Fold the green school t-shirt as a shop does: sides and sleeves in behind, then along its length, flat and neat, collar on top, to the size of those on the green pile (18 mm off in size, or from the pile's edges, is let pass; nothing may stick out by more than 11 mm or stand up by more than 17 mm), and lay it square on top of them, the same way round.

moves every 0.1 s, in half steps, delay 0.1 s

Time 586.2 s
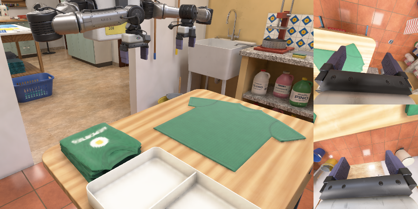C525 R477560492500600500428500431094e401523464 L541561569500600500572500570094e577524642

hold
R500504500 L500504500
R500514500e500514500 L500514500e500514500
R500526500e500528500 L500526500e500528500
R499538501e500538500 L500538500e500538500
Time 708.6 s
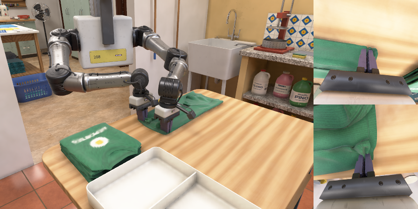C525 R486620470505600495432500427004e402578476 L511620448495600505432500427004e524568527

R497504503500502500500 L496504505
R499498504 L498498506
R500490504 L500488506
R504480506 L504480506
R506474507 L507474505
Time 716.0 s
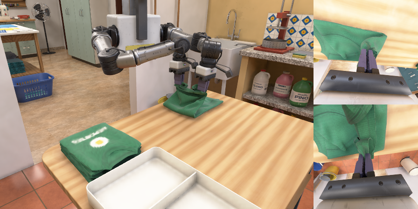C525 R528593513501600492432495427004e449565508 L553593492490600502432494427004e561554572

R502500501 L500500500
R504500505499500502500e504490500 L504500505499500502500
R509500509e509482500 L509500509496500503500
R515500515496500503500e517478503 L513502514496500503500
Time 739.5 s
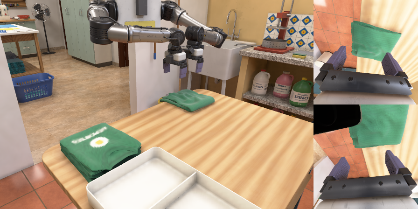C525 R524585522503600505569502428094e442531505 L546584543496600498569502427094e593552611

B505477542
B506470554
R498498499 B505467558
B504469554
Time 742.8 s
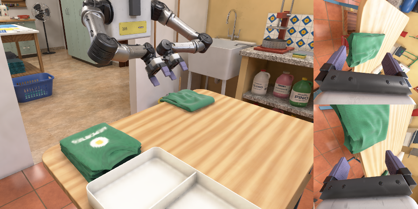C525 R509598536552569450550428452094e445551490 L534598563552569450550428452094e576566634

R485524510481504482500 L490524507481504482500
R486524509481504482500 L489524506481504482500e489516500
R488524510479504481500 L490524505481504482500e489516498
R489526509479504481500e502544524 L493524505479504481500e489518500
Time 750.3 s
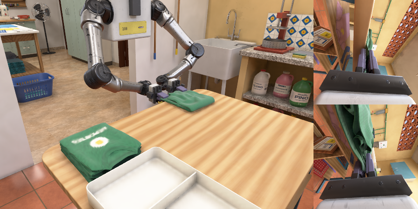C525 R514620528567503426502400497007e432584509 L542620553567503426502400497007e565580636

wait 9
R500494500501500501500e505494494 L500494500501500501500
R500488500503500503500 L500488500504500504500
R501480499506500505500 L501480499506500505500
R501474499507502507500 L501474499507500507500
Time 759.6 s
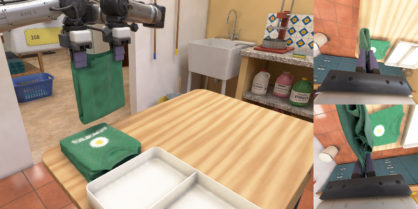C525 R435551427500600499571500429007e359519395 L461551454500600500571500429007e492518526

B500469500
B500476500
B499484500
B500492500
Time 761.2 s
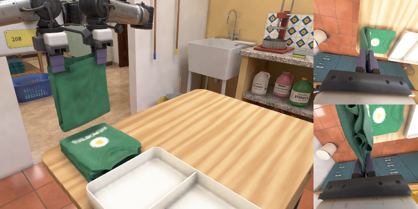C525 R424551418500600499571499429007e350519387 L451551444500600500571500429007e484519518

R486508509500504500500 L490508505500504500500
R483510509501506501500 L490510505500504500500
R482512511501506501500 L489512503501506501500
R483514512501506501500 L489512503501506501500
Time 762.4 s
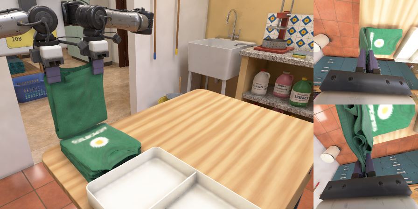C525 R420561420500600500564500424007e347526386 L449561444500600500565500424007e484524518

R510518490501500501500 L508520491501500501500
R510516490503500503500 L510516490503500503500
R511514488504498501500 L512514490503498503500
R514514488 L512514490
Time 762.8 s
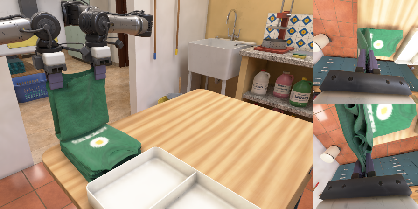C525 R422565418499600502565502424007e347528387 L451565442499600502565502424007e483526517

R514514488503498503500 L511514488501498501500
R512514487 L511514488503498503500
R514512485503498503500 L512514487503498503500
R514512485 L511514488503498503500
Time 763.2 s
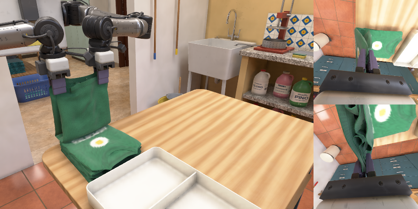C525 R425568415497600503566505425007e349529388 L454568440497600503566504425007e482528515

R514514485503500503500 L511512488
R514514485503498503500 L514512488503498503500
R514514488 L514514488
R514514488501498501500 L511514488
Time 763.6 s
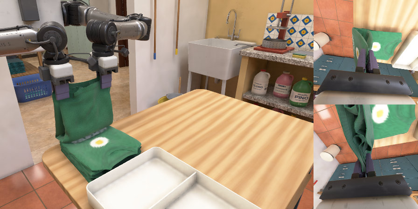C525 R429571412495600505567507426007e352530389 L457571437495600505567507426007e481529513

R512514487 L510514490501500501500
R512514487 L510516490501498501500
R512514487501498501500 L511516488501498501500
R511516488 L512514490501498501500
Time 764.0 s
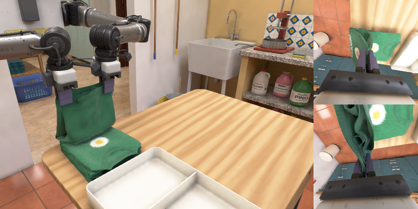C525 R431574409494600506568508427007e354532390 L459575435494600506568508427007e480531512

R511516488 L511514491501498501500
R511516488501498501500 L510516490
R511514488 L508516488501498501500
R512514487 L511514488
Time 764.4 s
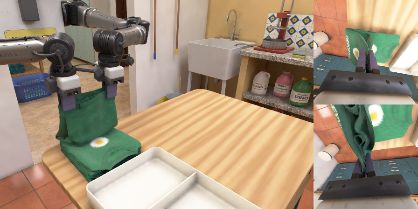C525 R433578407493600507568509428007e356533391 L461578432493600507568509428007e479532510

R511514488501500501500 L510514490501498501500
R511514491501498501500 L508514491
R507510493 L505510494
R505506494 L504506496
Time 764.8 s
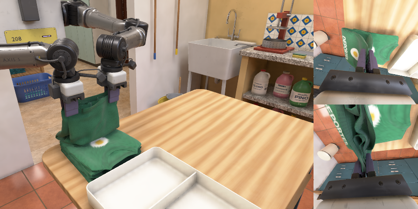C525 R436581405493599507569510428007e358534392 L463581431493599507569510428007e477534508

hold
hold
R500500500 L500500500
L500500500501500501500
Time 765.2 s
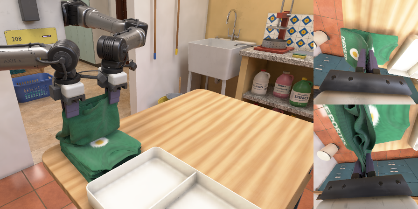C525 R436581404493599507569510428007e358534392 L463581430493600507569510428007e477534508

hold
hold
R501502499 L501502499
R504506496 L504506496
R507510493 L507508493
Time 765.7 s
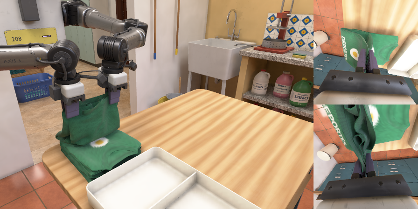C525 R436581404493599507569510428007e358535393 L463581430492599508569511428007e477534507

R508512491 L510510493500498500500
R511514491501498501500 L511514491
R511516488 L510516490
R511516488 L510514490
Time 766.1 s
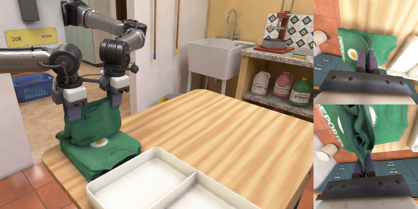C525 R439584402492599508570511429007e361536394 L465584428492599507570511429007e475535506

R511516488 L511516488
R512516490e510498507 L511516488500498500500
R511516488 L511516488e491500486
R511514488500498500500 L511516488e491500489
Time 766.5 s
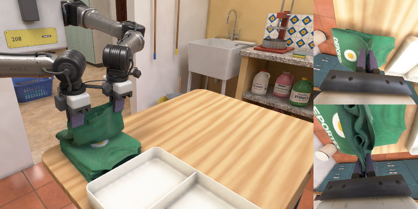C525 R441588399492599508570511429007e363536396 L468588426492599507570511429007e474536503

R511516488 L512516490e491502489
R511516488 L511516491
R511516488 L510514490
R512516490 L511516488
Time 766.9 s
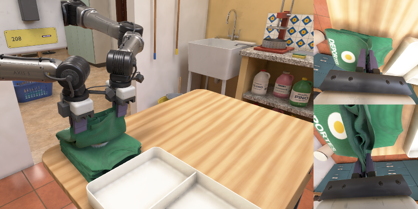C525 R443591397492599508570511430007e366537398 L470591423492599507570511429007e471537501

R512516490499500499500 L511516488500498497500
R511516488 L511516488
R511516488 L510516490
R511516488499498499500 L511516488
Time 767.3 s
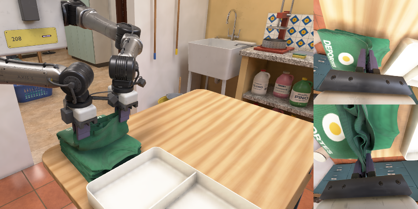C525 R446595394493599507570510430007e369539400 L472595421493600507571510430007e469538498

R511516488 L512516490
R511518488 L510516490499500499500
R510518490 L510516490
R511516491 L511518491
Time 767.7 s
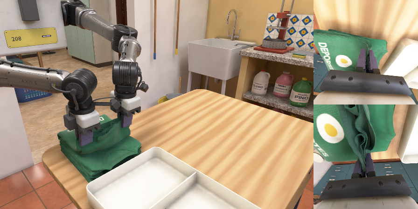C525 R449599392493600507571510430007e372540403 L475599418494600507571509430007e466540495

R511516491499500499500 L510518490500498500500
R510518490 L510518490499498499500
R510518490499500499500 L508518491
R511518491 L508518491
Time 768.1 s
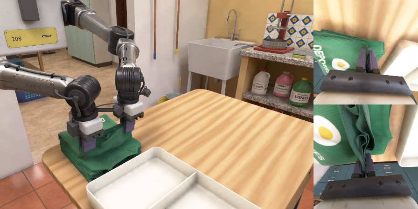C525 R450602390494600506571509430007e376542407 L477602416494600506571508430007e462541492

R508520491499500499500 L510518490
R507520493 L508518491
R505518491 L505516494499500499500
R505514494 L506514497
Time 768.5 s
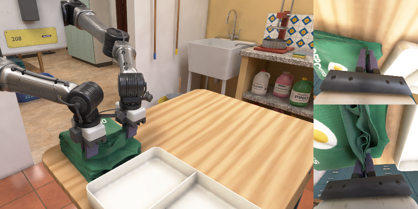C525 R452606388494600506571508430007e379543411 L479606415494600506571508430007e457542488

R504512496 L504512498
R500510497497500500500 L501508499
hold
hold
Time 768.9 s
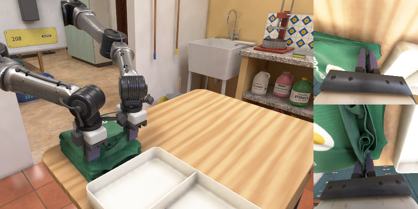C525 R453607388494600506571508430007e381543412 L480607414495600505571508430007e456543487

hold
R500500500500500500500 L500500500500500500500
hold
hold
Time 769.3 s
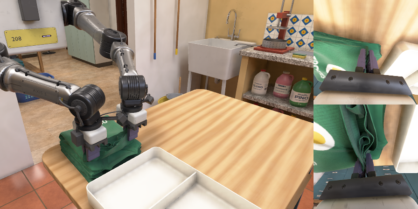C525 R453607388494600507571509431007e381543412 L480607414494600505571508430007e456542487

hold
R500500500 L500500500500500500500
R500500500500500500500
hold
hold
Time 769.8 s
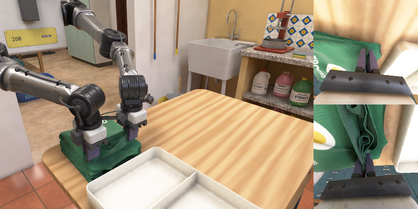C525 R453606388494600507572509431007e381543412 L479607414494600505571508430007e456542487

hold
R500502500500500500540 L500502500500500500540
R500502500500500500540 L500502500500500500540
R500502500499500499540 L500502500500500500540
R500502500499500499540 L500502500500500500540
R500504500499500501540 L500500500500500500536
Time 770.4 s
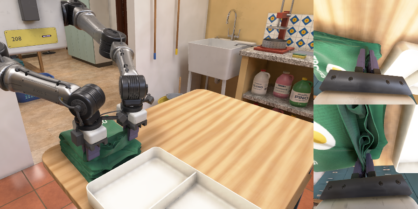C525 R453606388495600507572509431012e381543412 L480607414494600505571508430018e455542487

R500502500499500501534
hold
L500500500
hold
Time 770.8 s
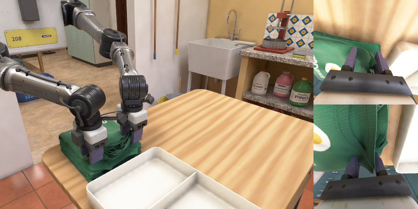C525 R453607388494600507572509431047e381543412 L480607414494600505571508430050e456542487

hold
R504502498496500496500 L501502499497500494500
R507504493490500490500 L507502493491498489500
R510504490487500488500 L511502491487498488500
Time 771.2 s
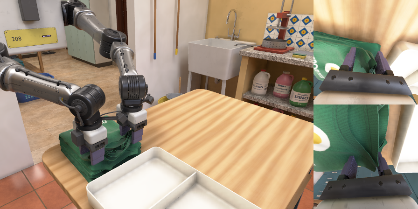C525 R454607387496600504572505431051e379543411 L480607414497600504571505430050e458543488

R511500488485500486500 L511498488485500486500
R512496490485500486500 L512496490485500486500
R511494488485500486500 L511494488485500486500
R510494490487500488500 L508496491488500489500
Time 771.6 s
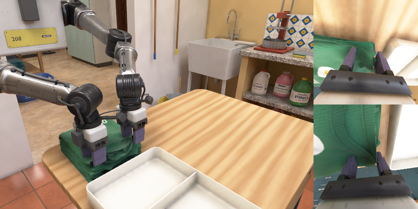C525 R456607385506600493572491431051e375543407 L482606411507600493571490431050e462543493

L505498494
hold
hold
hold
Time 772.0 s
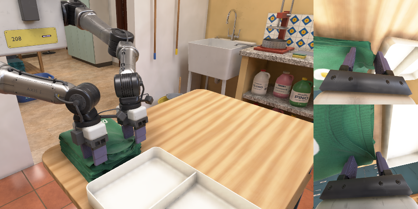C525 R457606384510599489571485431051e374543406 L483606410511599489571485431050e463543494

hold
L500500500499500499500
R500498500 L500496500
R500490500 L500490500
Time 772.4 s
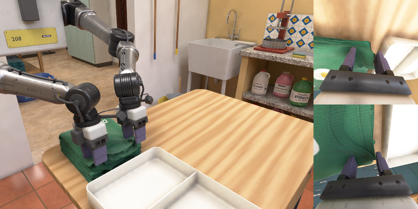C525 R457606384510599489571485431051e374543406 L483606410511599489571484431050e464543494

R500480500501502499500 L499480501
R500470500503502500500 L497472503501502501500
R496466502 L500466506
R493464502503500503500 L498464509503500503500
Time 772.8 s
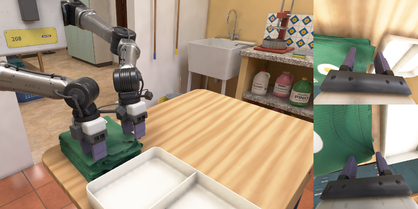C525 R457600384510599490571486431051e373541404 L483600411511599489570485431050e466540496

R486464501 L496464513503500503500
R479466502503500503500 L497466521503502503500
R469470501504502504500 L500470530504502504500
R465472503504502504500e468480473 L500472535504500504500e529480530
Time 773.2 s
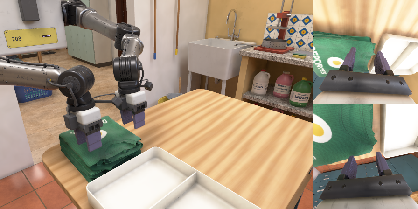C525 R451592384508599493570490430051e368538399 L482592416508599492570489430050e471537500

R462472503504500504500 L500474535504500504500
R459476500504500504500 L501476537504500504500
R459482500504502504500 L500480538504502504500
R460484502504502504500 L500484538504502504500
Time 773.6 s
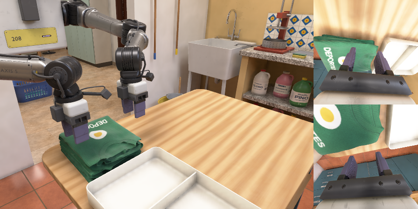C525 R443587384505600495570493429051e360535393 L482587424506600494570492429050e477534508

R463484501 L501486537
R462484500503500503500 L503486535503500503500
R460488499504500504500 L503488538504500504500
R457490499504502504500 L503488538504502504500
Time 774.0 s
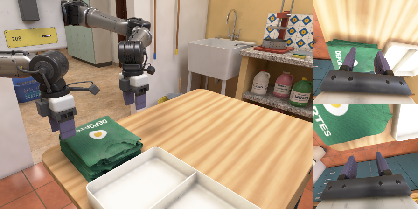C525 R435584385503600497570496429051e352533389 L483584432503600497570495429050e481533515

R457490499504502504500 L503490538504502504500
R462492500 L503494535
R467496500503500503500 L504498531503500503500
R474498498 L504498525
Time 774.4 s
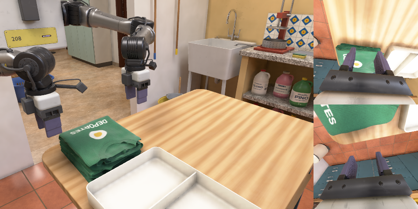C525 R426583384501600500569500428051e344533386 L483583440501600499569499428050e484532521

R484500499 L502498515
R493500499
hold
hold
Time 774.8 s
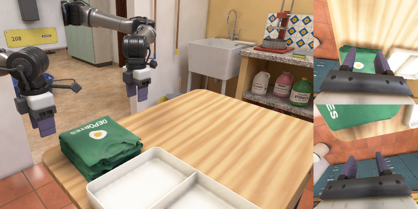C525 R424582384500600500569500428051e342533386 L483582441501600499569499428050e485532523

hold
R495498506500500500540 L497500506501500501540
R488498510500500500540 L491498513501500501540
R479498516500500500540 L485496522500500500540
R475496521501500501540 L481496526500500500540
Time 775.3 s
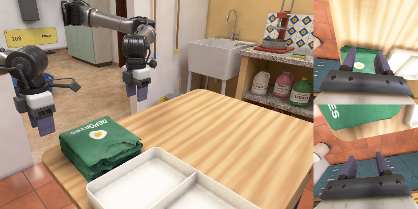C525 R422582386501600500569500428051e340533385 L482582444500600500569499428050e486532526

R471494525501500501540 L477496531500500500540e511494526
R469494528500500500536e470490491 L474494534500500500536
R466494528e471492493 L474492534
R466492528e470496494 L474494534
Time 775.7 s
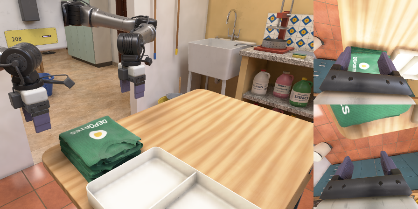C525 R416581391500600500569500428081e334532383 L477581450501600499569499428080e488531532

R469494528 L476494535
R469494528 L475494536501500501500
R467494530 L473494535
R466494528 L474494534
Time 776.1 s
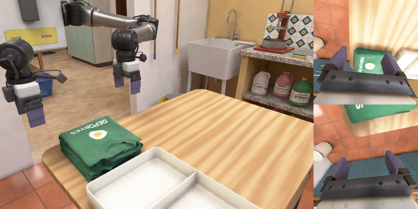C525 R409579397501600500569500428094e327532382 L471579458501600500569499428093e490531538

R467494527 L474494534
R467494527 L474494534
R470494527 L477494531
R474496522 L480494528501500501500
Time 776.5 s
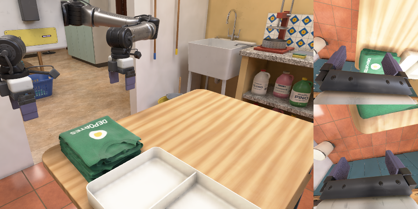C525 R401578403501600500569500428094e322532382 L466578465500600500569500428094e491531543

R481496518 L484496523
R485496513500500503500 L488498516
L493498507
R499500501500500500500
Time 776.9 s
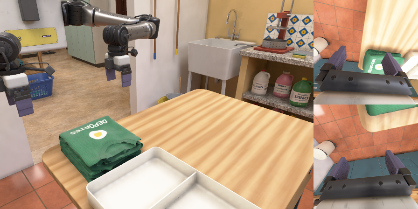C525 R397577407500600500569500428094e320532382 L462577469500600500569500428094e491531545

hold
hold
hold
hold
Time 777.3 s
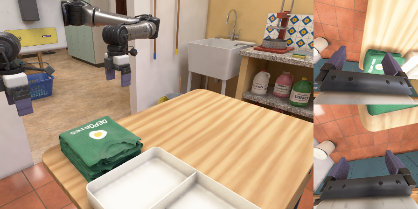C525 R397577407500600500569500428094e320532382 L462577469500600500569500428094e491531545

hold
hold
hold
hold
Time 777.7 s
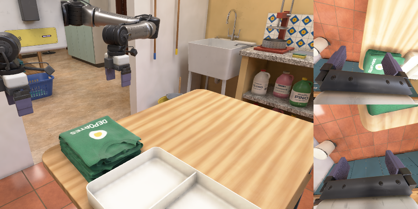C525 R397577407500600500569500428094e320532382 L462577469500600500569500428094e491531545

hold
